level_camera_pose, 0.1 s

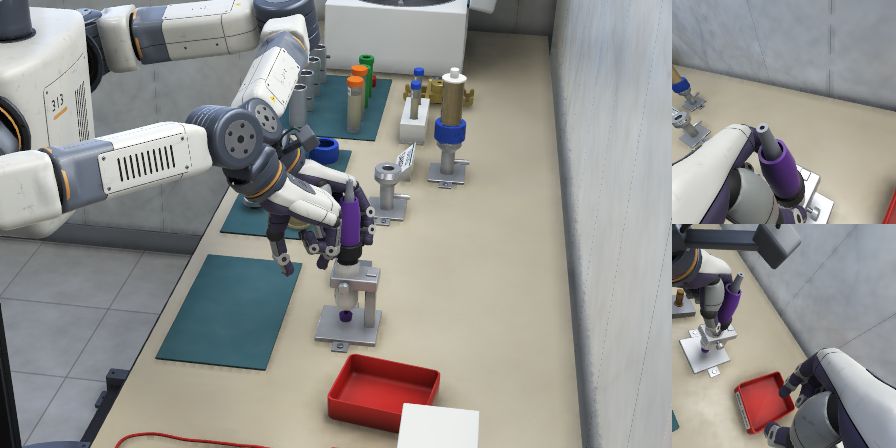R -23 683 1167, 1 100 0, 93 -1 37, 17, tips 15 24 124, 15 69 126, 7 43 74, -10 40 66, -21 39 60. L 34 751 1342, 28 91 -31, -74 0 -67, 46, tips 15 -16 124, 23 -77 126, 6 -77 126, -10 -40 66, -22 -39 59. Camera 897, 1 47 88, 100 -2 0
R494671542501600500593499537017t500500500i500500500m500500500r500500500l500500500 L508688586528591469426500433046t500500500i500500500m500500500r500500500l500500500

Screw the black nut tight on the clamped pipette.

Rt500499500 L508688586530591473434500425046i500499500
